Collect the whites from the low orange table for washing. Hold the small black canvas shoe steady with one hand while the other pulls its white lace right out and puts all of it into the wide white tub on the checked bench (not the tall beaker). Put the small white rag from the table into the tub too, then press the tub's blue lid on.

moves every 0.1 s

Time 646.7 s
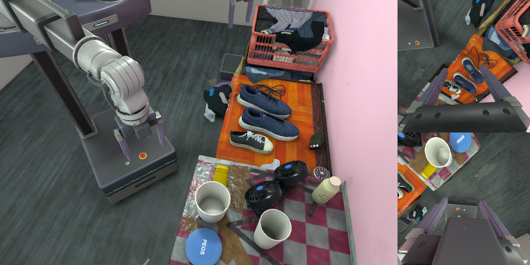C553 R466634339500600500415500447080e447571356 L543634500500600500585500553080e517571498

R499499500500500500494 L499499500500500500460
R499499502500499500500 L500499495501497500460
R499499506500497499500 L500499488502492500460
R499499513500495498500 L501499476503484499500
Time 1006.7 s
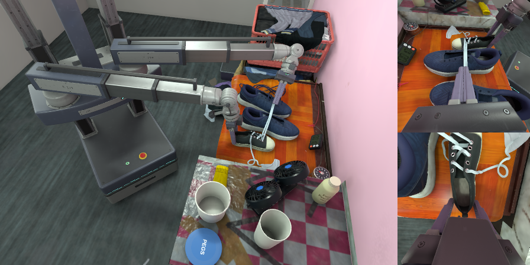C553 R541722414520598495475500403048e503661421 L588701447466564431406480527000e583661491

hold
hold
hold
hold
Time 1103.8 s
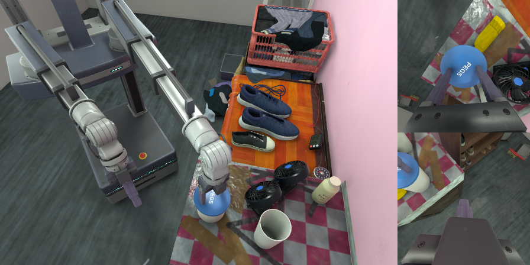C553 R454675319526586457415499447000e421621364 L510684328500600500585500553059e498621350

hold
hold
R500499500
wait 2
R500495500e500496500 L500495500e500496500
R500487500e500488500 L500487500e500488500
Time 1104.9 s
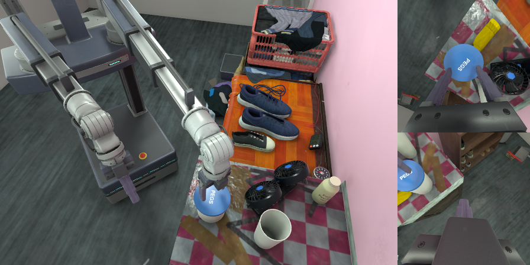C553 R454666318527586456415499447000e421612365 L510675328500600500585500553059e498612350

R500470500e499476501 L500468500e500476500
R500471500e500476500 L500469500e500476500
R500473500e501476499 L500471501e500476500
R500479501e502478497 L500476501e500478500
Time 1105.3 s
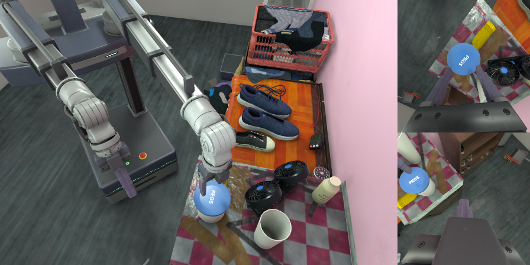C553 R454656318527586456415499447000e421602365 L510665328500600500585500553059e498602350

R500487500e502487497
hold
hold
hold
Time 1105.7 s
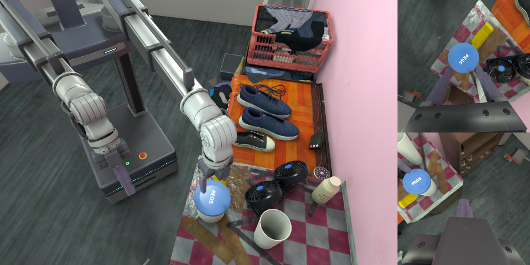C553 R455653318526586457415499447000e421599364 L510661328500600500585500553059e498599350

R499499501
hold
R503500501501500500500 L501499501500500500460
R510502500503499501500 L503499503499499500460
R523506499506498503500 L508499507498498500460
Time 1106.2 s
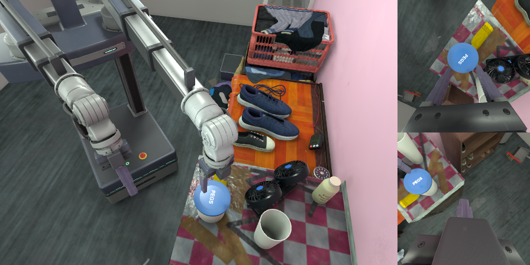C553 R457654318526588459415500447000e423599363 L511661329500600500584500554059e499599350

R538510498511497505500 L513499511496497500500
R551513498514496507500 L518498515495497501500
R557513497517495508500 L521498517495496501460
R558510498517495507500 L522498517495496501460
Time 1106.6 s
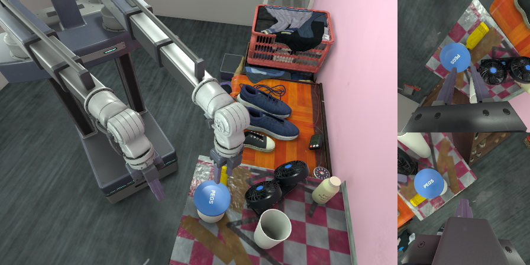C553 R477659317519596479419503442000e444599350 L519661334499600493582505558029e505599359

R556507498517495506500 L520498516495496501466
R548504498514496505500 L517498514496497500500
R535502499511496504500 L512498510497498500500
R520500500506498503500 L507498506498499500500
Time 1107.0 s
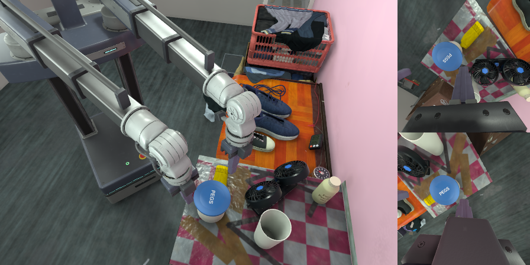C553 R494661316513599497421508439000e466599336 L525661339498599488579508560000e511599366

R508499500503499501500 L503498503499499500500
hold
hold
hold
hold
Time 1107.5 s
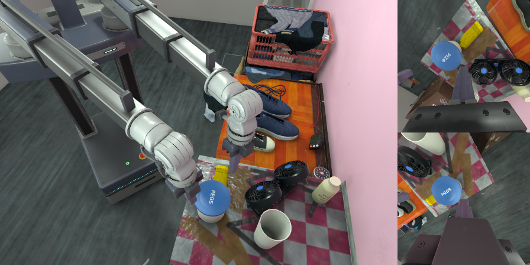C553 R496661316512599499422509439000e469599334 L526661339499599488579509561000e511599368

hold
R498499500
hold
hold
L499499500
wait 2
R499500501 L499500501
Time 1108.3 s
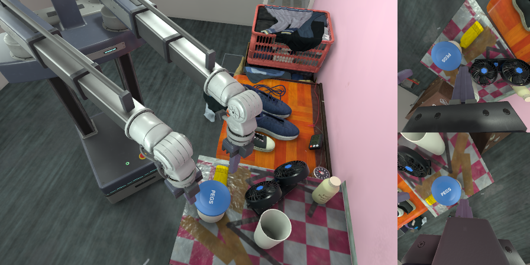C553 R495661316512599499422509439000e469599334 L525661339499599488579509561000e511599367

R499505501e500507500 L499505501e500507500
R499513501e500515500 L499513500e500515500
R500522500e501521500 L500522500e500521499
R500528500e502524500 L500528500e500524498
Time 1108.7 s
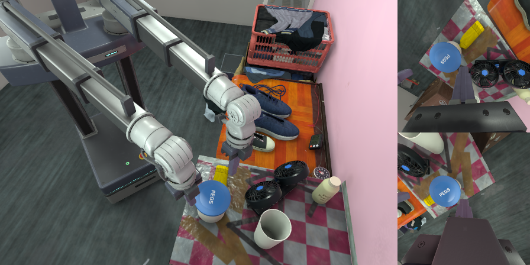C553 R495666316512599499422509439000e469603334 L525666339499599488579509561000e511603367

R500530500e502525500 L499530501e500525498
R499530501e501524500 L499530500e500524499
R499529501e500524500 L499529500e500524499
R499529500e500524500 L500529500e500524500
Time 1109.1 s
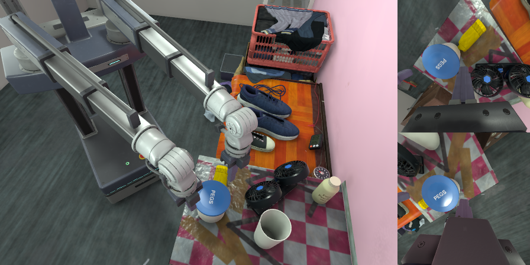C553 R495676316511599499421508439000e469613334 L525676339499599488579508561000e511613367

R500529500e500524500 L499529501e500524500
R500526500e499524500 L499526501e500524501
R500520501e498521501 L499520501e500521502
hold
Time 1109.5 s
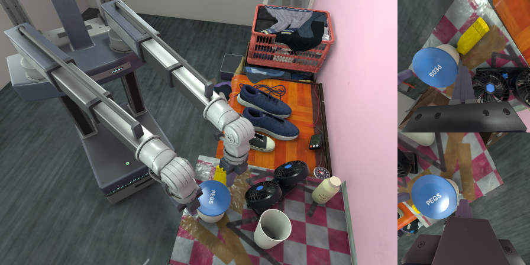C553 R495686316512599499422509439000e469623334 L525686339499599488579509561000e511623367

hold
R499497500
hold
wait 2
R501499502 L498499499
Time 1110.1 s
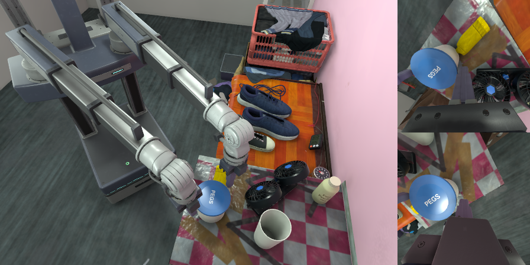C553 R495686316512599499422509439000e469624334 L525686339499599488579509561000e511624367

R503499503 L496499497
R504499504 L495499496
R503499504 L495499497
R502499503
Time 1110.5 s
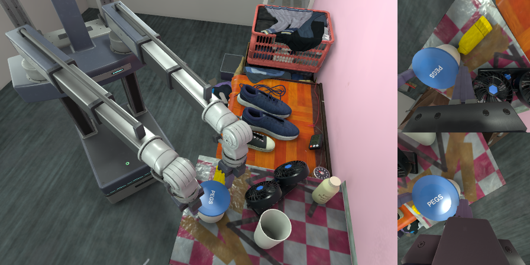C553 R496686317512599498421509439000e470624335 L524686338499599488579508561000e510624366

hold
hold
R501497502 L498497499
R501494502 L498494499
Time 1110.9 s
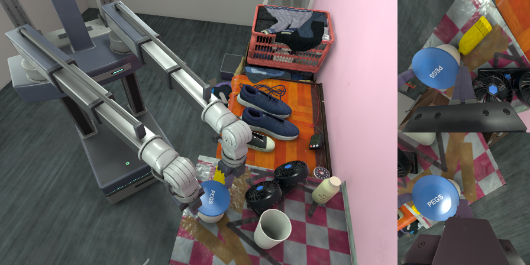C553 R496686317512599498421508439000e470624335 L524686338499599488579508561000e510624366

R501492502 L498492499
R501493502 L498493499
hold
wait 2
R501499502 L497499500
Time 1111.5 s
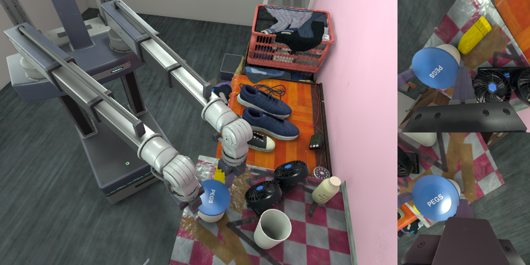C553 R496684317512599498421508439000e470622335 L524684338499599488579508561000e510622366

R501502502e501504501 L497502500e499504500
R502505502e501507501 L498505499e499507500
R502505502e501506501 L498505499e500506499
hold
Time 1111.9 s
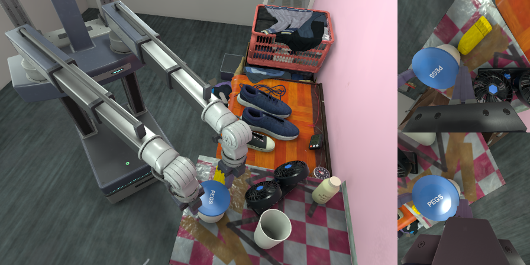C553 R497686317512599498421508439000e471624335 L524686338499599488579508561000e510624366

hold
hold
R499498501 L499498500
R498498499 L501498502
R496498498 L503498503
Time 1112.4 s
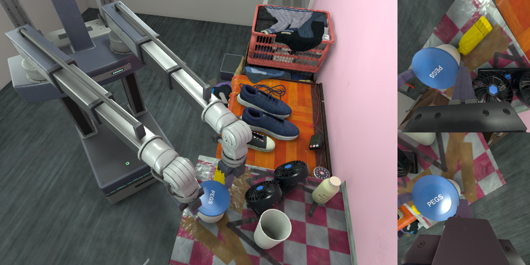C553 R496686317512599498422509439000e470624335 L524686338499599488579508561000e510624366

R495498497 L504498504
hold
hold
hold
hold
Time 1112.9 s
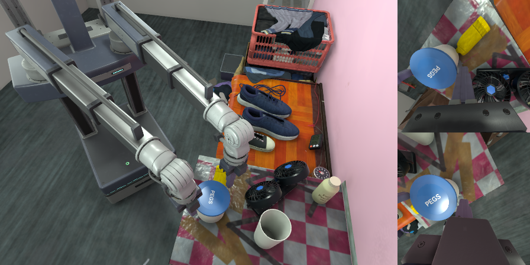C553 R495686316512599499422509439000e469624334 L525686339499599488579509561000e511624367

R499494500e500496500 L500494501e500496500
R499487500e500488500 L500487501e500488500
R499478500e499481500 L500478501e500481500
R499471501e499476500 L499471500e500476501
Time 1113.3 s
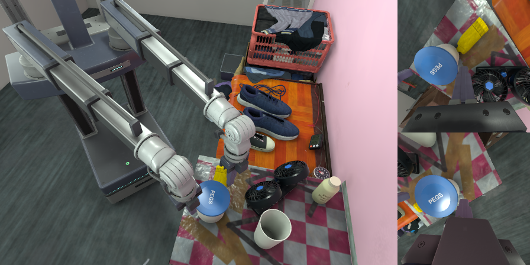C553 R495681316512599499422509439000e469620334 L525681339499599488579509561000e511620367

R500466501e498475501 L499466500e500475502
R500467500e498476501 L499467500e500476502
R500468500e499476500 L500468501e500476501
R499468500e499476500 L500468501e500476500
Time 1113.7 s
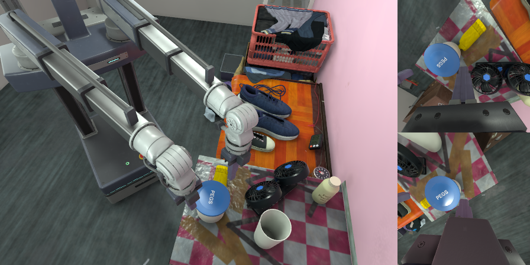C553 R495671316513599499422509439000e469610334 L525671339498599487579509561000e511610368

R499468501e499476501 L499468501e500476500
R499471501e500476500 L499471500e500476499
R499476500e502477500 L499476500e500477498
R500485500e501486500 L500485500e500486498
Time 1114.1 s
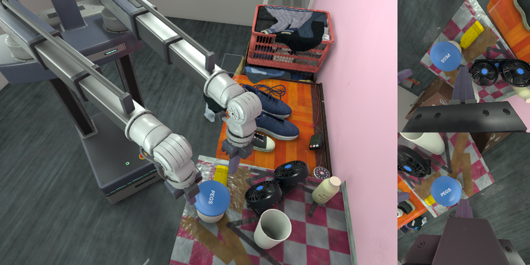C553 R495662316512599499422509439000e469600334 L525662339499599488579509561000e511600367

hold
hold
hold
hold
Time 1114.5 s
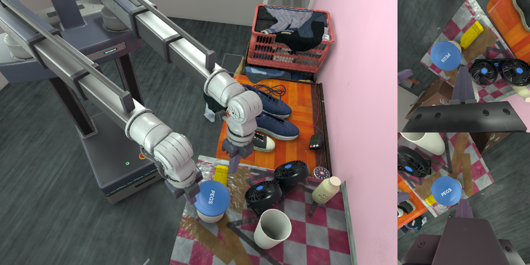C553 R495661316512599499422509439000e469599334 L525661339499599488579509561000e511599367

R491498503499500500540 L498498506500500499540
R482498505498500500500 L497498512
R466498509497500500500 L495498523500500497500
R454498512496500500500 L494498532499500496500
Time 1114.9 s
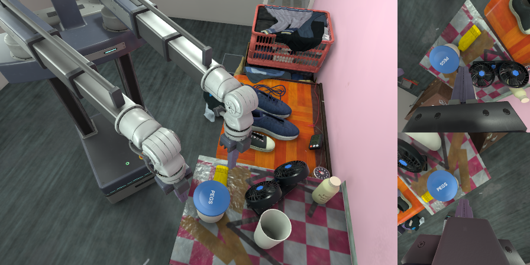C553 R487661318512599496422507438004e463599337 L524661345501599488579507561003e509599371

R444498514495501500500 L492498539499500495500
R441498515495501501500 L492498541499500495500
R441499515495500501500 L493498540500500495500
R447499514496500501500 L493498536500499495500
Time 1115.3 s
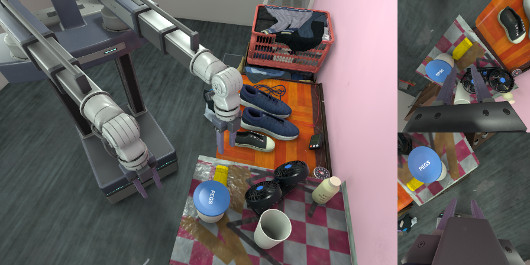C553 R464661324511599489421502438039e442599348 L522661361508599487579502561039e502599387

R460499511497500501500 L495498528
R473498507498500500500 L496498519500500498500
R487499503498500500500 L498499509500500499500
L499499503
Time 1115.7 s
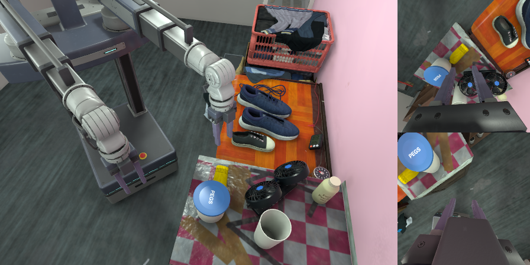C553 R454661327511598486421500439040e431599354 L520661367511598486579500561040e498599395

hold
R500499500
hold
hold
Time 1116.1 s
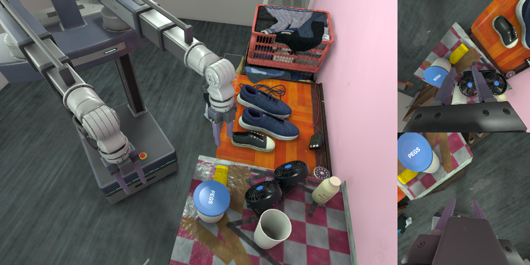C553 R454661327511598486421500439040e431599354 L521661367511598486579500561040e498599395

hold
hold
hold
hold
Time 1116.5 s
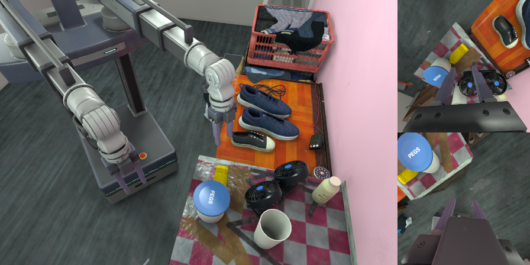C553 R454661327511598486421500439040e431599354 L521661367511598486579500561040e498599395

hold
hold
R500499500
hold
hold
R500499501
done
